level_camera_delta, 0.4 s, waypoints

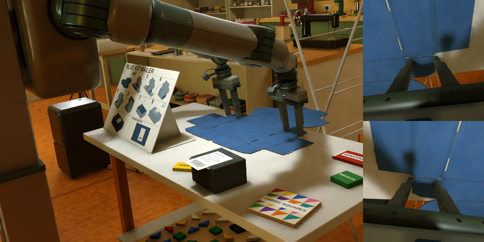R 356 499 1401, 13 98 16, -54 -6 84, 57. L 174 500 1682, 16 99 3, -54 7 84, 56. Base. Camera 516, -3 29 96, 100 10 0

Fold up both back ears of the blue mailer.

R496484506501500501499 L502484494498500500499 B500501500
